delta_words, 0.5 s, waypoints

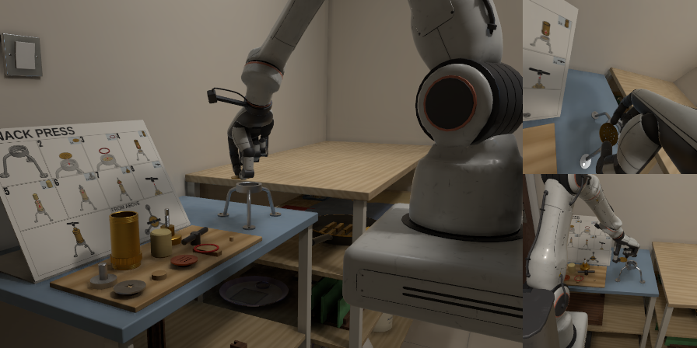R -50 204 1124, 0 100 -1, -27 1 96, 25, tips 24 34 155, 24 98 157, 9 63 92, -15 60 81, -31 59 74. Base. Camera 324, 0 17 99, 100 0 0

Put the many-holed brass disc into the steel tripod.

R right 16 down 5 away 49 tipaway 0 close 15t499505499i500496498m500500500r500500500l501499501 B500500500
